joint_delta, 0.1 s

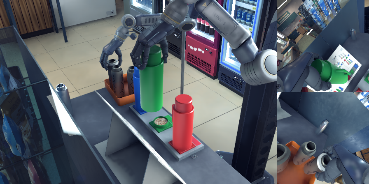R joints 76 37 -62 75 45 -58 -22, 510 -442 145, 0 0 -100, 100 3 0, 60, tips 14 10 125, 21 86 126, 4 85 125, -12 79 122, -28 82 110. L joints 19 65 -43 90 37 -98 23, 576 96 425, 0 0 -100, -97 26 0, 69, tips 15 -5 125, 21 -88 125, 4 -88 125, -13 -83 122, -26 -81 111. Torso joints 797. Base. Camera 955 801 844, -35 -75 -55, -89 45 -6

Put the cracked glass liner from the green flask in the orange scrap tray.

R500500500501500500500508t501494500i500502500m500504500r500510500l500508499 L500501500500500499500485t500476498i498515499m501509499r500499500l499497498 B500500500
